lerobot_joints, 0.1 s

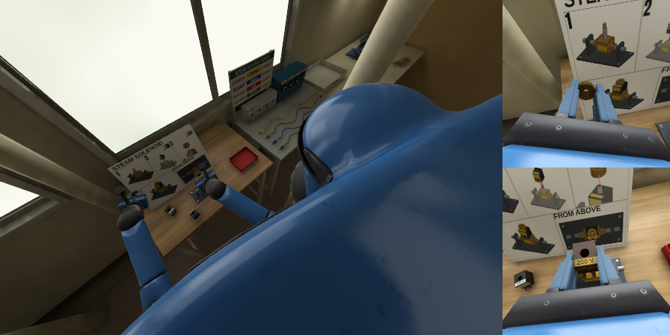R joints -15 -9 104 -18 -43 -158, 549 -138 155, 81 0 -58, 0 -100 0, 35. L joints -8 7 89 0 -40 165, 663 134 179, 83 -11 -55, -28 -93 -23, 27. Torso joints 845. Base. Camera 80 -47 906, 38 -36 -85, -69 -72 0
{"right_j1.pos": -15.1, "right_j2.pos": -9.4, "right_j3.pos": 104.2, "right_j4.pos": -18.0, "right_j5.pos": -42.6, "right_j6.pos": -157.7, "right_grip.pos": 38, "left_j1.pos": -8.1, "left_j2.pos": 7.2, "left_j3.pos": 89.2, "left_j4.pos": -0.4, "left_j5.pos": -39.9, "left_j6.pos": 164.7, "left_grip.pos": 29, "t1.pos": 845.0, "forward.pos": 0.0, "left.pos": 0.0, "turn_left.pos": 0.0}

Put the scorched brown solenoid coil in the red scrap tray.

{"right_j1.pos": -11.6, "right_j2.pos": -10.1, "right_j3.pos": 104.5, "right_j4.pos": -18.1, "right_j5.pos": -41.8, "right_j6.pos": -157.3, "right_grip.pos": 0, "left_j1.pos": -8.1, "left_j2.pos": 7.2, "left_j3.pos": 89.3, "left_j4.pos": -0.5, "left_j5.pos": -39.9, "left_j6.pos": 164.7, "left_grip.pos": 0, "t1.pos": 845.1, "forward.pos": 0.0, "left.pos": 0.0, "turn_left.pos": 0.0}
